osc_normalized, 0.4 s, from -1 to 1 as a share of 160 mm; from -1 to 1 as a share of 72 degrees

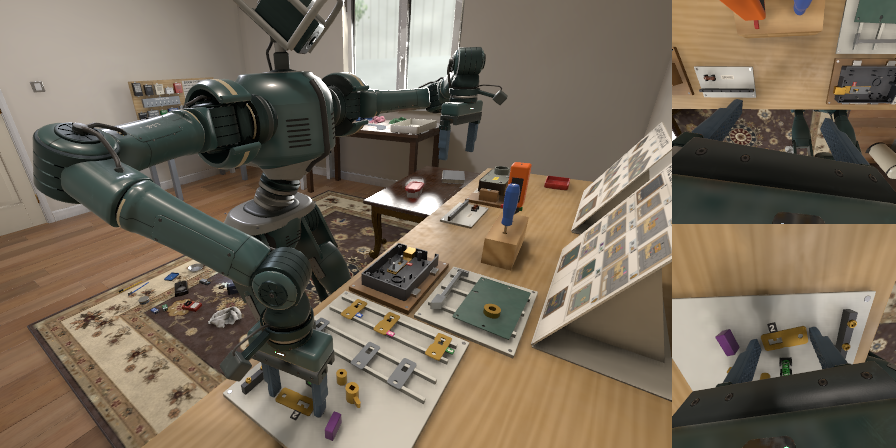R 423 -414 12, 0 0 -100, -98 -20 0, 68. L 400 237 246, -1 0 -100, -22 -98 0, 110. Base. Camera 699 -649 454, -57 71 -42, 79 61 -3

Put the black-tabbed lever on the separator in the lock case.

[0.002, 0.001, -0.001, 0.000, 0.002, 0.000, 0.08, 0.000, 0.000, 0.000, 0.000, 0.000, 0.000, -1.00, 0.000, 0.000, 0.000]
